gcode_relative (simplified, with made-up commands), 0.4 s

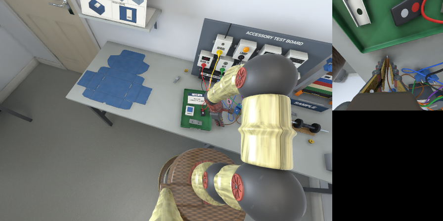R 379 -146 35, -16 -44 -88, 94 -34 0, 11. Base. Camera 37 194 908, 43 2 -90, 5 -100 0

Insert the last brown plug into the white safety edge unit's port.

G91 G1 X0.0 Y-1.1 Z16.9 A0.0 B0.0 C0.0 S0.4
